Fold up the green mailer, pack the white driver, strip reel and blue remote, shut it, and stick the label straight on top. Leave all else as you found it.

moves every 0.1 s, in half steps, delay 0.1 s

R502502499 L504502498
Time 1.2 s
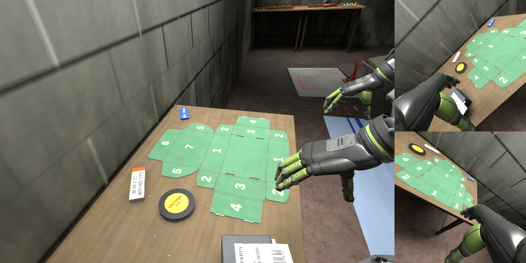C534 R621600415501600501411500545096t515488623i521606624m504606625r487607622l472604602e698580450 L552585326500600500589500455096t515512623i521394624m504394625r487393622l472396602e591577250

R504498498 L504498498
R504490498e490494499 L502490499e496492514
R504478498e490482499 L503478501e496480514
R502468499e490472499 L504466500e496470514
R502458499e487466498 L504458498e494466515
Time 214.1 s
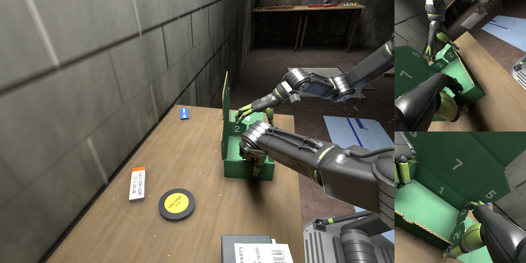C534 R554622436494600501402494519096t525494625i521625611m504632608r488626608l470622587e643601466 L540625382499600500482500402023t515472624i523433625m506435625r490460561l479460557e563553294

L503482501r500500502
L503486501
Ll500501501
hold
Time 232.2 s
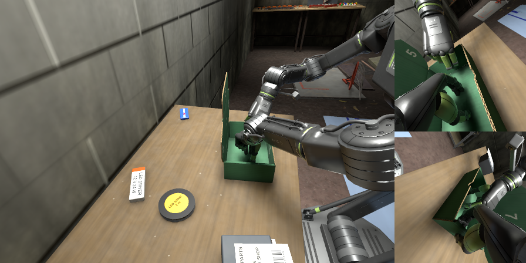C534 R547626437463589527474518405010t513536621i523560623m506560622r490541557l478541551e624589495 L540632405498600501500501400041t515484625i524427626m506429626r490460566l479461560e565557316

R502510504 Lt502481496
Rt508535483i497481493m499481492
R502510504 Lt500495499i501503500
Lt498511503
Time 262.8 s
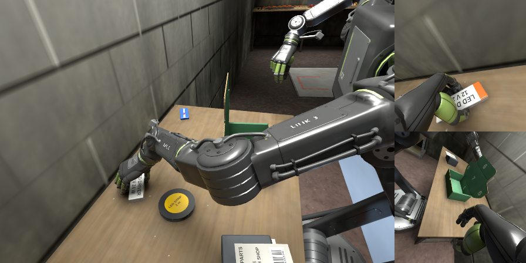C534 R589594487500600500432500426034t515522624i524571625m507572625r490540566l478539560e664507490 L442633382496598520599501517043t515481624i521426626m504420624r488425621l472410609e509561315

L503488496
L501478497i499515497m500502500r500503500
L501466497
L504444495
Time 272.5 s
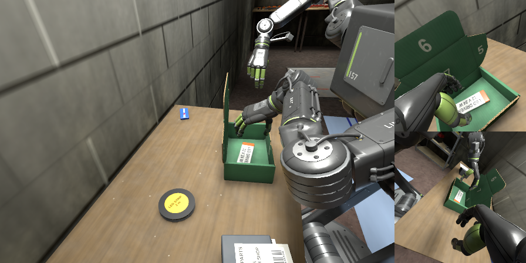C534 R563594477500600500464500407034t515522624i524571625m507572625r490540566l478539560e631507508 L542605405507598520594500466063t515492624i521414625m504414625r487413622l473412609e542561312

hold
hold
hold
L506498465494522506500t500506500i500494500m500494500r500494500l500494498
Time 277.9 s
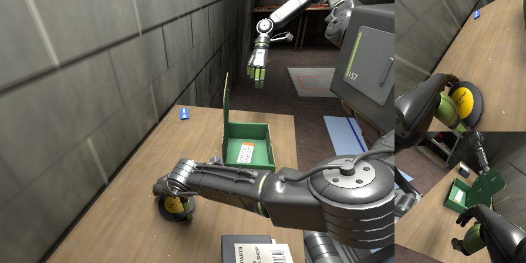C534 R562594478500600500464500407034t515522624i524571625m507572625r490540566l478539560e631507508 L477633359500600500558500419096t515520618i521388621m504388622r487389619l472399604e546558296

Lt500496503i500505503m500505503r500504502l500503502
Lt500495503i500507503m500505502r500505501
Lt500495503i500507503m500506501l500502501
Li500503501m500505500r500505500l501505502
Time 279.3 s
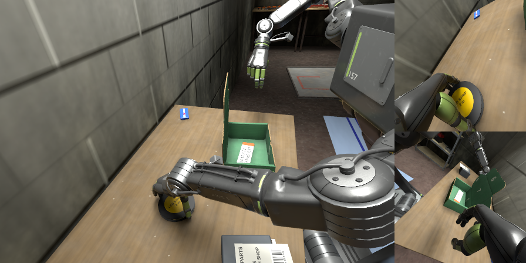C534 R562594478500600500464500407034t515522624i524571625m507572625r490540566l478539560e631507508 L477633359500600500558500419096t515515622i521396624m504396626r487400622l472401605e546558296

Rt500485501i500519499m500510500r500499505l501499501
Rt499465498i499537494m499529497r498509529l501500516
Rt500452489i498546488m498546490r495545548l497520540
Rt499458484i497538484m498543486r496578537l492562539
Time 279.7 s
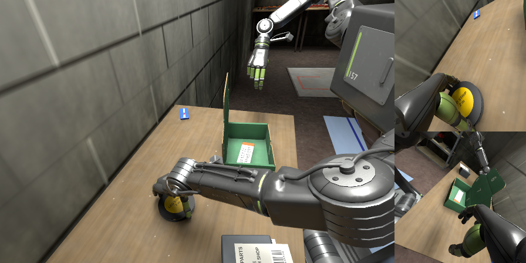C534 R562594478500600500464500407078t514500625i523597623m506589625r490542583l480538569e631507508 L477633359500600500558500419096t515515622i521396624m504396626r487400622l472401605e545558296

Rt498473484i498525486m498532485r496577512l489583509
Rt501488491r501546494l492564489
Rt501495495r503517493l498532480
Rt502498497i500501499r503510494l501509490
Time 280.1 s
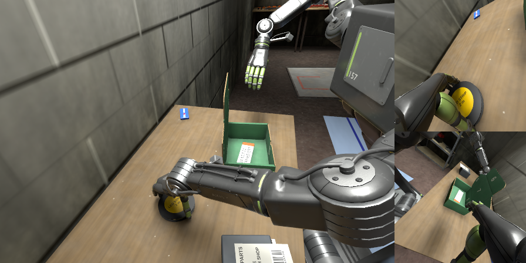C534 R562594478500600500464500407096t514465608i521629607m504629609r485622609l468619591e631507508 L477633359500600500558500419096t515515622i521396624m504396626r487400622l472401605e545558296

Rl501504495
L504498498
Rr500502499 L504494498
L502488499t498476505m501507501r501503500
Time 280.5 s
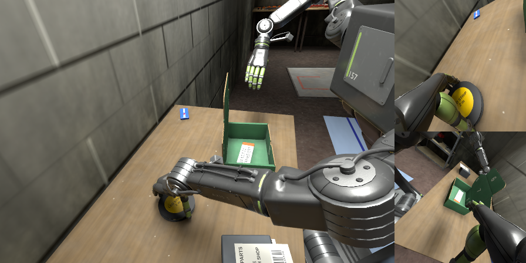C534 R562594478500600500464500407096t515464606i521630607m504630608r488630604l470624585e631507508 L477633359500600500558500419096t515514622i521396624m504396626r487400622l472401605e545558296

L501480497
L501474497
L506460494
L515438485
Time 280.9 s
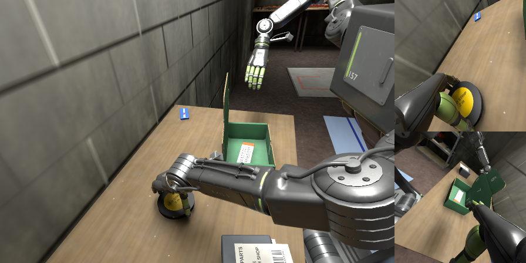C534 R562594478500600500464500407096t515464606i521630607m504630608r488631604l469624585e631507508 L477629359500600500558500419096t514514622i521396624m504396626r487400622l472401605e546556295

L515438482t500477505r500504501
L511460487
L506480494
hold
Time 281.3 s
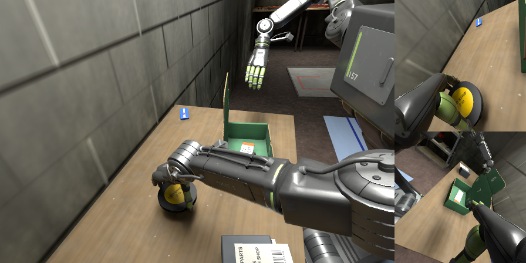C534 R563594477500600500464500407096t515464606i521630607m504630608r488631604l469624585e631507508 L479619356500600500558500419096t514514622i521396624m504396626r487400622l472401605e547550289

hold
hold
L503498496
R486500503500506500500t500507508i500488510m500489510r500488510l502489511 L521488484500504500500t501477505r501503500e507482483
R457508512500516500500t500512510 L554470461500510500500e531470444
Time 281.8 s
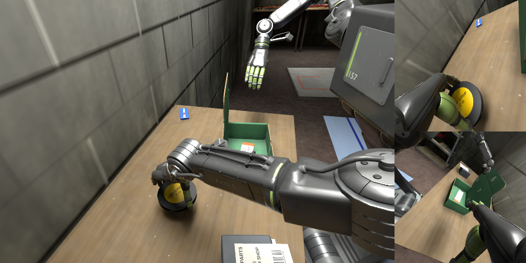C534 R562594478500600500464500407096t515464606i521630607m504630608r488631604l469624585e631507508 L479618356500600500558500419096t514514622i521396624m504396626r487400622l472401605e547549289

R439512517500524500500i500487510m500488510r500488510l502489511 L576456447500512500500
R434512520500528500500t500510505i500487508m500487508r500488508l501489508 L583452443500514500500
R432512521500526500500t500506503i500487507m500487507r500488508l500485509 L586454449500516500500
R432512521501526502500t500504502i500488506m500487505r500487506l500487508 L589460458501516497500
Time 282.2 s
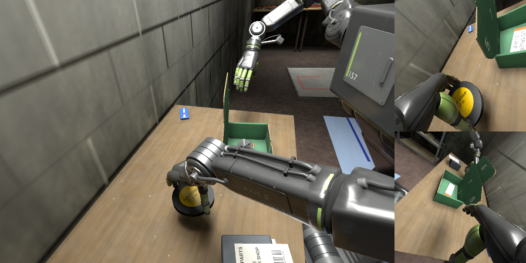C534 R550596482501600500449500414096t515476616i521615619m504616620r488617616l472610599e624512511 L493610346499600500551500414096t515514622i521396624m504396626r488400622l472401605e557543274

R431512519501526502500t500503502i500489504m500488503r500487503 L593470474501518497500
R432512517501526502500t500504503i500491502m500489501r500487501 L601480493500518500500e550486462
R432512514500526500500t500507504i500491501m500487500r500488500l501492503 L604486507499520498500e545486466
R430510509500526500500t500508504i500487500m500488500r500489500l500496502 L603490514499520498500e538494474
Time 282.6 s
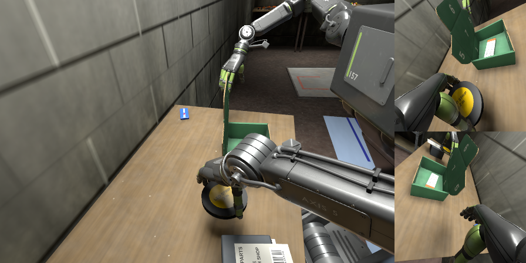C534 R535600486500600500433501425096t515481619i521600625m504600625r488600622l472597606e616521514 L513604340499600500539500408096t515514622i521396624m504396626r488400622l472401605e570540262

R429510504501526502500t500512504i500489500m500494500r500496500l500497501 L594494526501520497500e524498485
R428508505499526503500t500511502i500495500m500495500r500495500l500497501 L577494545502518499500
R428510505499526503500t500509501i500497500m500497500r500496500 L554496566500516500500
R427510504501526502500t500513500m500497500e455612481 L535498588499516498500
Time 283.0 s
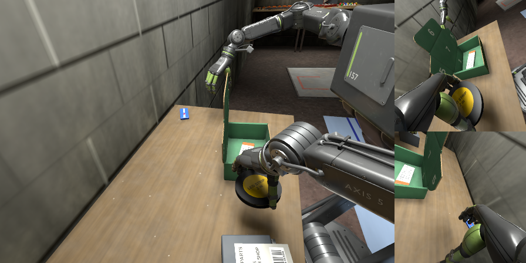C534 R521602488500600500421500438083t515491624i521588625m504590625r488591622l472592608e609540515 L532603345500600500527500404096t515514622i521396624m504396626r488400622l472401605e575539259

R427508504502526499500t500505501i500496500 L519498601499516498500
R427510504502526499500t500520501i500489500m500494500 L514498604502514499500
R426508502501526502500t500503500i500499500m500499500 L513498607503514501500t500478505r500504501e421500582
R430506502501526502500t500516499i500494500m500496500 L512498605501512502500
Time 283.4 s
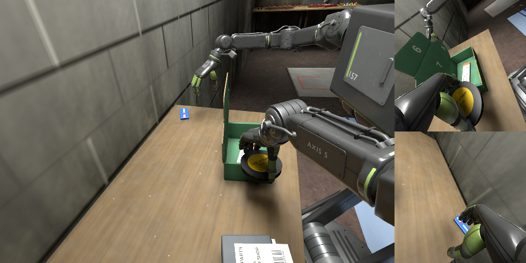C534 R504605490501600499410500456069t515503625i521585625m504587625r488587622l472589609e597560510 L538603365500600499515499401096t515514622i521396624m504396626r488400622l472401605e559540272

R430506502501526502500t500496499i500506500m500503500 L509498604500510500500
R430506502503524501500i500505500 L504498603502510499500
R430508502503524501500 L501500602503508501500
R437508502501522502500 L501500593501506502500
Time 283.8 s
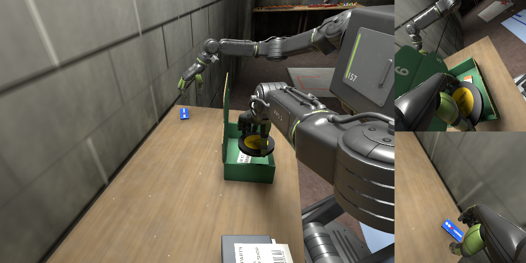C534 R486608491501600499403500477059t515511625i521584625m504586625r488587622l472589609e583568502 L541603391501600500505499400096t515515622i521396625m504396626r487400622l472401605e544541293

R453506501501518502500 L503498572501506502500e476502577
R472500499501512502500 L501498540
R488496500 L502498517
hold
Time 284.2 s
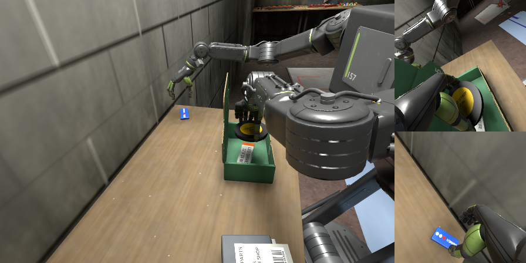C534 R475610492500600499400500490064t515508625i521587625m504587625r488587622l472589609e574569496 L540603407500600500501500400096t515515622i521396625m504396626r487400622l472401605e539542308

hold
hold
hold
hold
hold
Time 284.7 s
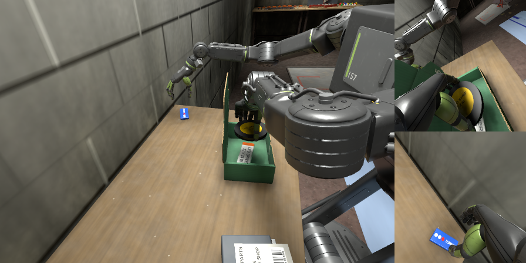C534 R474610492500600499400500491064t515508624i521587625m504587625r488587622l472589609e573569496 L541603408500600500501500400096t515515622i521396625m504396626r487400622l472401605e539542309

R504494495
R506492494
R505494497
hold
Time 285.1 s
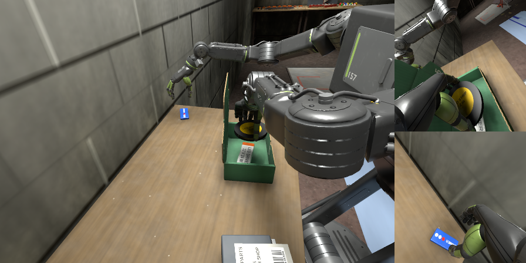C534 R475610492500600500400500491064t515508624i521587625m504587625r488587622l472589609e574569496 L541603408500600500501500400096t515515622i521396625m504396626r487400622l472401605e539542309

hold
L491538500
L480576502
L483584502500502500500
L489570501e503536514
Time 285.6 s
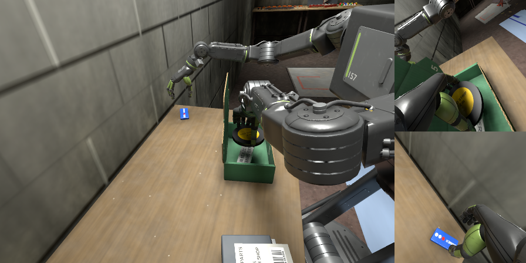C534 R475610492500600499400500491064t515508624i521587625m504587625r488587622l472589609e574569496 L538612408500600500501500400096t515515622i521396625m504396626r487401622l472401605e539547310

L496552500
L499538498t499478505r501503500
L504528498
L501520497
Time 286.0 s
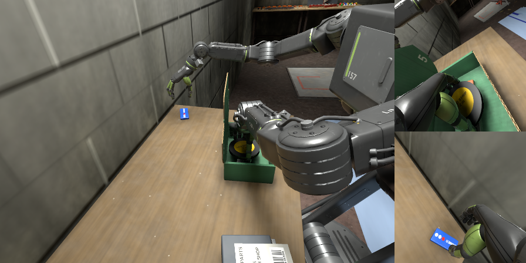C534 R475610492500600499400500491064t515508624i521587625m504587625r488587622l472589609e574569496 L536625409500600500500500400096t515515622i521396625m504396626r487400622l472401605e540554312

L504512498
L502504499
hold
hold
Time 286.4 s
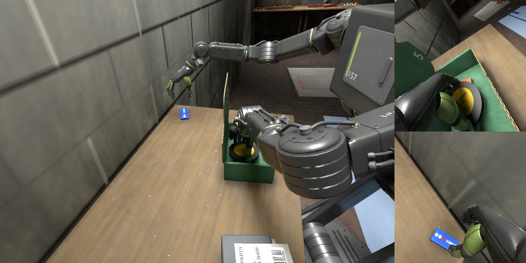C534 R475610492500600500400500491064t515508624i521587625m504587625r488587622l472589609e574569496 L536628409500600500500500400096t515515622i521396625m504396626r488400622l472401605e540556313

Lt499484504i499509502m500505500r500502501
Lt500495502i500503501m500502500r500501500
L503500496t500501500i500499500m500499500r500499500l500499499
Lt500503498i500497499m500496499r500497500l500497498
Lt500504497i500496498m500494498r500494500l500494497
Lt500510493i500489493m500487493r500484494l500489493
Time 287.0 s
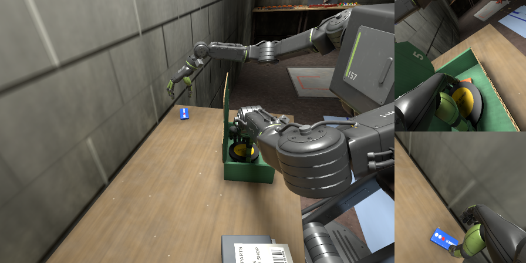C534 R475610492500600499400500491064t515508624i521587625m504587625r488587622l472589609e574569496 L536628409500600500500500400096t515517621i521394624m504395625r487399622l472400604e540556313

Lt499509494i500488492m500490494r500487494l500490493
Lt500503498i500488492r500489494l500492494
Li500496497
Lt501497502l500496497
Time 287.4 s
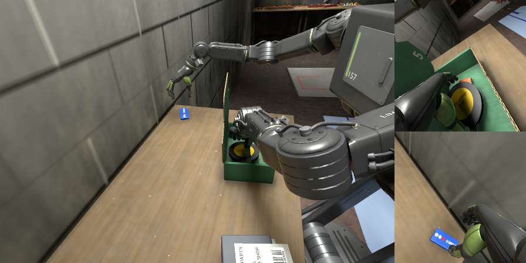C534 R475610492500600499400500491064t515508624i521587625m504587625r488587622l472589609e574569496 L536628409500600500500500400096t514527615i521383617m504383619r487384616l473390599e540557313

Li500502501l500498498
Li500501501
hold
hold
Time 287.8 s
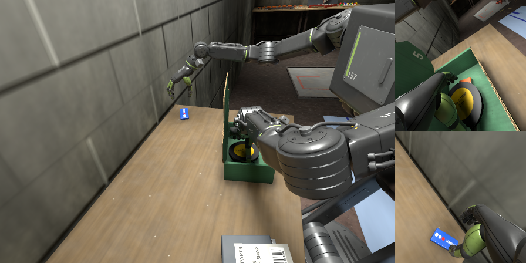C534 R475610492500600499400500491064t515508624i521587625m504587625r488587622l472589609e574569496 L536628409500600500500500400096t515523617i521383617m504383619r487382615l473388596e540557313

L502496499
L502494499
L502488499
L504470498
L504448498
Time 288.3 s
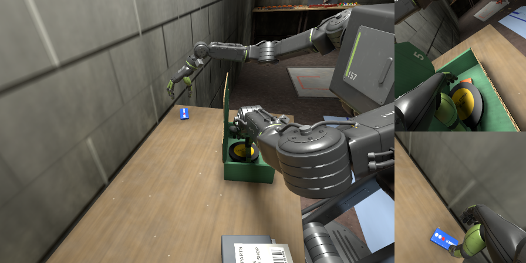C534 R475610492500600499400500491064t515508624i521587625m504587625r488587622l472589609e574569496 L536627409500600500500500400096t515524617i521383617m504383619r487382615l473388597e540556313

L508432493
L514424488
L523424483e497450479
L528434480
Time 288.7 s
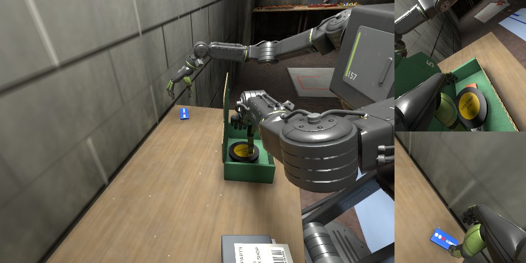C534 R475610492500600499400500491064t515508624i521587625m504587625r488587622l472589609e574569496 L538614408500600500500500400096t515524617i521383617m504383619r487382615l473388597e539549309

L521456484
L513474491
hold
hold
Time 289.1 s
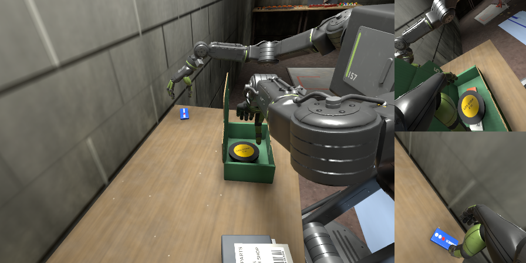C534 R475610492500600499400500491064t515508624i521587625m504587625r488587622l472589609e574569496 L542603405500600500500500400096t515524617i521383617m504383619r487382615l473388597e539542306

hold
R504516503 L500476459507482496500t500491505i500512507m500512507r500511507l500515510
R507536508 L498454421516464491500t500488506
R507544505502498499500 L498446405519456489500i500514507m500512506r500512505
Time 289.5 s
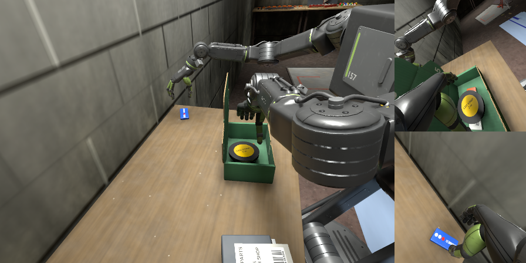C534 R475611493500600499400500491064t515508624i521587625m504587625r488587622l472589609e574570496 L542602402501600502505502400096t515522618i521384619m504384620r487384616l473391599e541541301

R506544503 L498450405517456489500t500487504i500514503m500512502r500513502l500511504
R506544503 L497450411515458490500t500489502i500511501m500512500r500511500l499512503
R502542504 L496450413515458490500i500512500m500511499r500512500l499513502e577484408
R501536502 L489452413517458489500i500510499m500511499r500512500l499508499
